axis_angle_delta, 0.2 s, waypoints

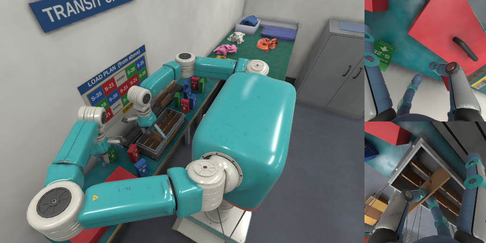R 393 68 105, -4 -3 -100, -5 -100 3, 0, tips 0 -5 123, 84 0 118, 0 6 124, -86 0 117. L 459 300 132, 4 24 -97, -99 16 0, 22, tips 0 17 124, 96 0 108, 0 -17 123, -90 0 114. Base. Camera -2 472 744, 33 -60 -73, -88 -47 -2

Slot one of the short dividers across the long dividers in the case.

right position: -0.6 -0.1 -3.5; rotation: 0.12 -0.99 -0.04 1.1; gripper: 0.1; thumb: 0.0 1.3 -0.8; index: -0.7 0.0 0.3; middle: 0.0 -2.1 -1.5; ring: 0.0 0.0 0.0
left position: 0.0 0.0 0.0; gripper: 2.1; thumb: 0.0 0.0 0.0; index: -0.1 0.0 0.0; middle: 0.0 0.0 -0.1; ring: -0.4 0.0 -0.4
base: 0.0 0.0 -0.1
